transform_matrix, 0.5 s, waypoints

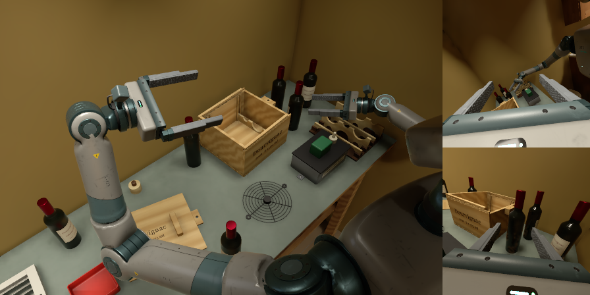R 713 -346 147, 70 68 -22, 69 -72 0, 86. L 512 208 528, 3 -99 -14, -96 1 -27, 128. Base. Camera -33 425 989, 61 -29 -73, -45 -90 -2
right matrix: 0.162 0.695 0.701 0.713 0.156 -0.719 0.677 -0.346 0.974 -0.001 -0.225 0.147; gripper: 0.086
left matrix: -0.272 -0.962 0.027 0.512 -0.143 0.013 -0.990 0.208 0.951 -0.273 -0.141 0.528; gripper: 0.128
base: 0.000 0.000 0.000

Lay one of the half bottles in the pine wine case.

right matrix: 0.124 0.688 0.715 0.765 0.120 -0.726 0.677 -0.295 0.985 0.002 -0.173 0.129
left matrix: -0.273 -0.962 0.027 0.512 -0.143 0.012 -0.990 0.208 0.951 -0.274 -0.141 0.528
